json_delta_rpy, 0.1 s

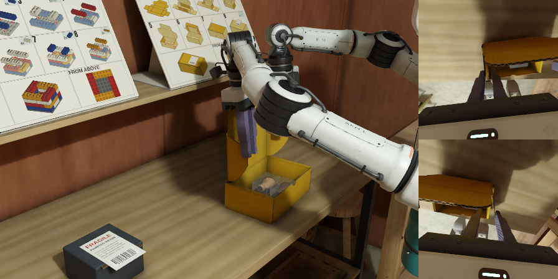R 520 -120 176, -15 -1 -99, 1 -100 1, 37. L 519 83 177, -15 0 -99, 1 -100 0, 18. Base. Camera 6 985 618, 53 -76 -37, -82 -58 1

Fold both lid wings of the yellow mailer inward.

{"right": {"position": {"x": -0.1, "y": 0.6, "z": 0.7}, "rotation": {"roll": 0.0, "pitch": -0.5, "yaw": -0.2}, "grip": 0.00}, "left": {"grip": 0.00}}
